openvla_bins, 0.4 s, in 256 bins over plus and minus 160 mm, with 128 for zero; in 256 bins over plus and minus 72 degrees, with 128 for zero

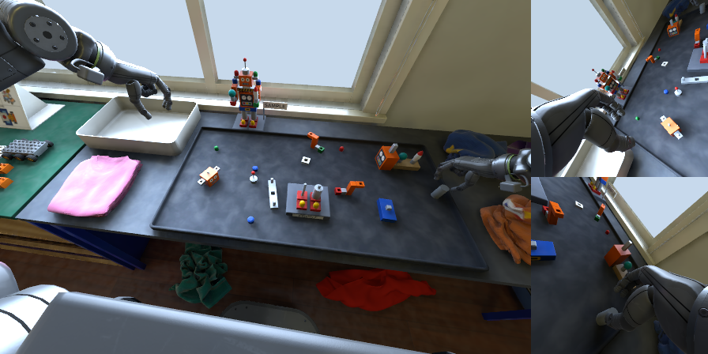R 533 16 583, -2 62 79, -39 -73 56, 36, tips 12 16 104, 20 63 105, 5 64 105, -8 34 55, -18 32 50. L -254 -159 465, 1 61 79, -61 63 -48, 36, tips 13 -15 105, 20 -63 106, 5 -64 105, -8 -34 56, -18 -33 50. Base. Camera 552, 0 -61 -79

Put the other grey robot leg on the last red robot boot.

133 131 133 128 128 129 112 128 128 128 128 128 128 128 128 128 128 128 128 128 128 128 128 128 128 128 128 128 115 128 128 128 128 128 128 128 128 128 128 128 128 128 128 128 128 128 128
